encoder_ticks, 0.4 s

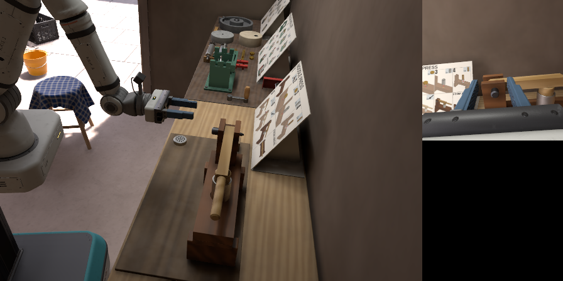R joints 4 23 139 10 -72 -3, 620 -76 298, 97 -23 1, -23 -97 -1, 50. Torso joints 512. Base. Camera 557 -912 812, 12 80 -59, 99 -10 7
2093,2308,3625,2162,1228,2019,50,512,0,0,2048

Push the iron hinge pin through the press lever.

done
